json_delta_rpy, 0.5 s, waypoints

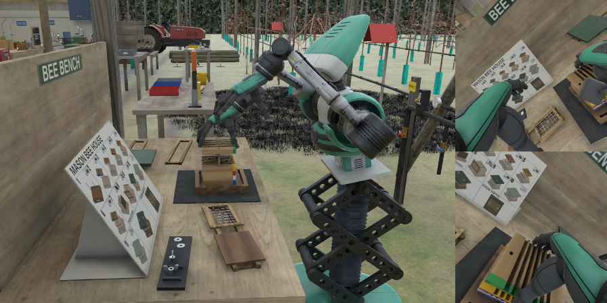R 521 188 148, 6 7 -100, 100 4 6, 96, tips 15 -14 122, 21 109 123, 4 108 124, -13 108 121, -28 103 103. L 457 364 282, 1 0 -100, -100 0 -1, 96, tips 15 25 116, 21 -118 117, 4 -119 118, -13 -119 114, -28 -113 96. Base. Camera 552 1513 547, -4 -95 -30, -100 4 0

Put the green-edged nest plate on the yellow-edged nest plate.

{"right": {"position": {"x": -0.6, "y": -0.3, "z": -6.4}, "rotation": {"roll": 0.1, "pitch": -0.5, "yaw": -0.5}, "grip": 0.96, "thumb": {"thumb_x": -1.0, "thumb_y": 14.0, "thumb_z": 4.0}, "index": {"index_x": -0.3, "index_y": -8.0, "index_z": 2.5}, "middle": {"middle_x": 1.8, "middle_y": -5.0, "middle_z": 1.0}, "ring": {"ring_x": -0.4, "ring_y": -3.8, "ring_z": 1.0}, "little": {"little_x": 0.1, "little_y": -0.6, "little_z": 0.6}}, "left": {"position": {"x": -0.1, "y": 0.2, "z": 0.2}, "thumb": {"thumb_x": -0.4, "thumb_y": 0.6, "thumb_z": -0.7}, "index": {"index_x": 0.1, "index_y": -0.6, "index_z": -0.4}, "middle": {"middle_x": 0.0, "middle_y": 0.0, "middle_z": 0.1}, "little": {"little_x": -0.8, "little_y": -2.7, "little_z": -2.7}}, "base": {"forward": -0.2, "left": 0.0, "turn_left": 0.0}}
